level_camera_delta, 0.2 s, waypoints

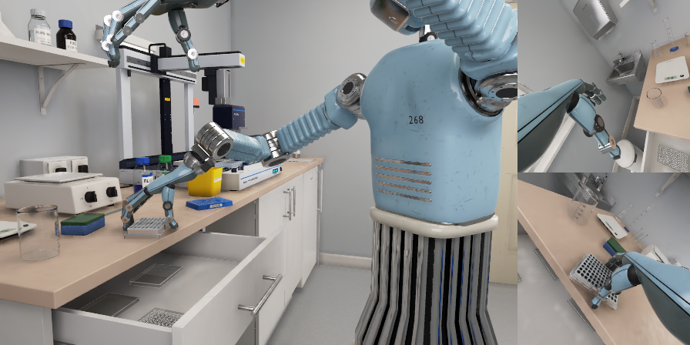R -241 236 922, 13 99 6, -99 13 0, 97, tips 21 56 128, 25 170 118, 7 170 118, -12 171 113, -29 167 91. L -173 -110 662, 0 100 0, 89 0 45, 108, tips 16 -23 126, 25 -155 127, 6 -155 127, -11 -156 122, -28 -156 103. Camera 392, 0 12 99, 100 0 0

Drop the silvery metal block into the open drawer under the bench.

R500501500t500500500i500500500m500500500r500499501l500500501 L500500500
